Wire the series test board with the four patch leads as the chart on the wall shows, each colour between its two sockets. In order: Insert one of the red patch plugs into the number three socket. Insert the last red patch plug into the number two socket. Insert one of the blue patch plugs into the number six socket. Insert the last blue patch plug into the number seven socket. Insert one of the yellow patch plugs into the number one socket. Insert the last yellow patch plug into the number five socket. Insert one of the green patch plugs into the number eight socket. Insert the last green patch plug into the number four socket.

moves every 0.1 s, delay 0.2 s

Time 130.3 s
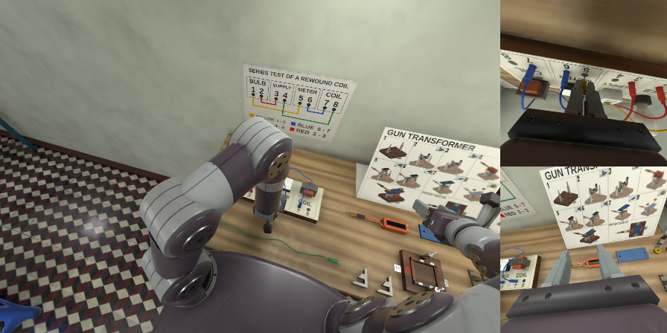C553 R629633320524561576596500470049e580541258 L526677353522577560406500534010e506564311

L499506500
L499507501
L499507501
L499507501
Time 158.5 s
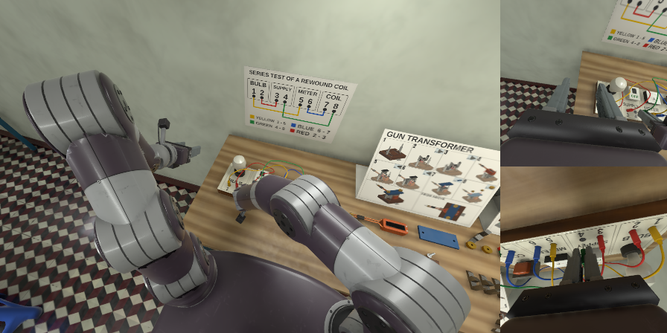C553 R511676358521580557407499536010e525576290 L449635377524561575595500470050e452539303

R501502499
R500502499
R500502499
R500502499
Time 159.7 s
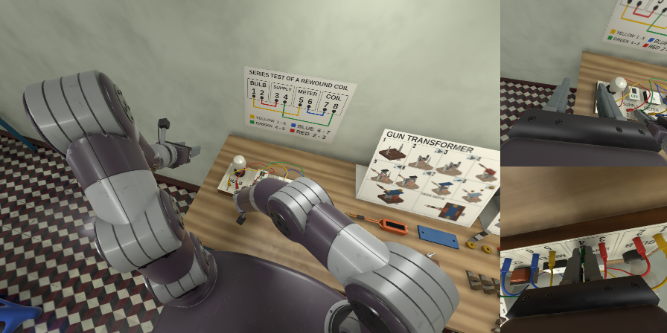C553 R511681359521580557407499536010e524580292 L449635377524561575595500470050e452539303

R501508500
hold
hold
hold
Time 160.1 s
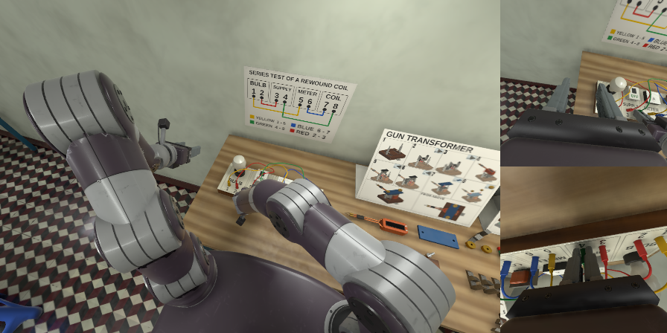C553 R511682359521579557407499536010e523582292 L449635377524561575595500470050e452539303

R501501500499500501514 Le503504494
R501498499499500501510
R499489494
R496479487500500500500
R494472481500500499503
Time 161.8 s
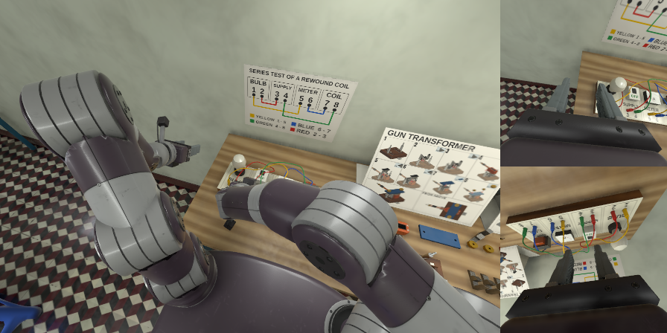C553 R505646343523575562406499535039e529555273 L449633377524561575595500470050e453539301

hold
hold
hold
hold
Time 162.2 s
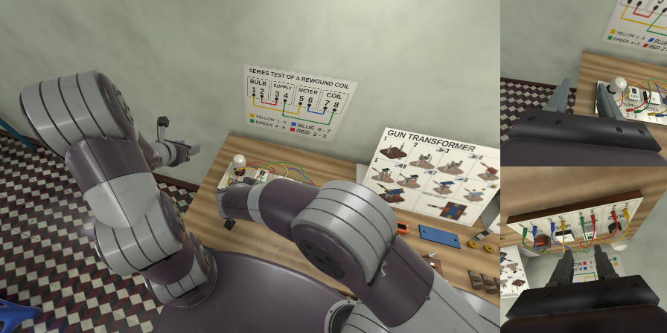C553 R505646343523575562407499536039e529555273 L449633377524561575595500470050e453539301

hold
hold
hold
hold
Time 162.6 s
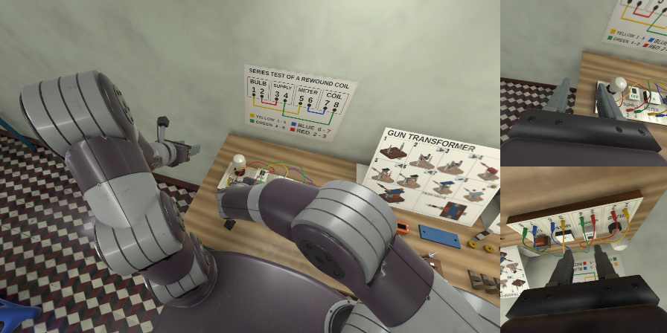C553 R505646343523575562407499536039e529555273 L449633377524561575595500470050e453539301

done
